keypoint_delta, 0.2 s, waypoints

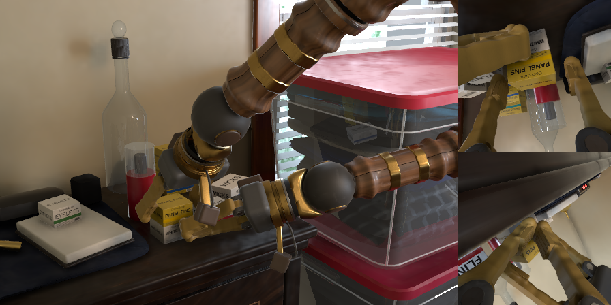R -56 344 704, -95 31 0, -22 -67 -71, 0. L -85 315 731, -36 77 53, -83 0 -56, 74. Camera 368, 0 31 95, 100 0 0

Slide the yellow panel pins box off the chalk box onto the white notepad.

R499500500502502502500496496 L500502500500500501500500501
